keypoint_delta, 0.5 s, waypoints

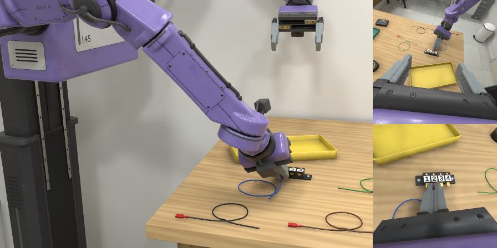R 187 406 998, 45 66 60, 89 -32 -31, 3. L 260 172 1236, -20 54 -82, -97 0 24, 94. Camera 431, -1 29 96, 100 3 0

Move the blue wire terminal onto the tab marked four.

R498500487504498499496501501 L501500501
